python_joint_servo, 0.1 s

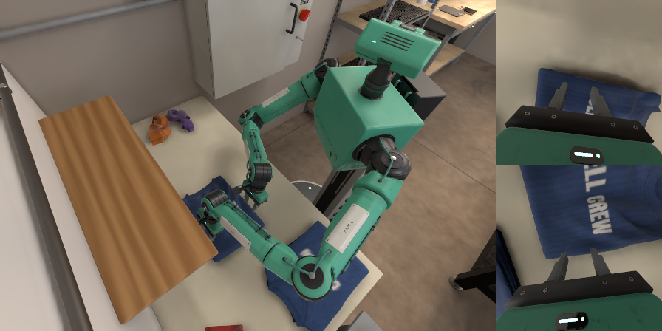R joints 55 1 -76 99 47 -98 57, 465 147 861, 15 13 -98, 49 -87 -3, 46. L joints 75 41 -90 94 62 -81 85, 657 249 859, 23 15 -96, 49 -87 -2, 46. Torso joints 642. Base. Camera 593 582 1776, -13 -57 -81, -99 16 5
right.servo_j([0.963, 0.020, -1.327, 1.721, 0.826, -1.709, 0.995])
right.gripper.move(0.046)
left.servo_j([1.314, 0.720, -1.568, 1.643, 1.081, -1.413, 1.491])
left.gripper.move(0.046)
torso.move(0.642)
base.move(0.000, 0.000, 0.000)

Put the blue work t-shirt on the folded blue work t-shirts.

right.servo_j([0.936, -0.071, -1.348, 1.657, 0.807, -1.688, 1.020])
right.gripper.move(0.053)
left.servo_j([1.314, 0.811, -1.586, 1.680, 1.129, -1.411, 1.443])
left.gripper.move(0.053)
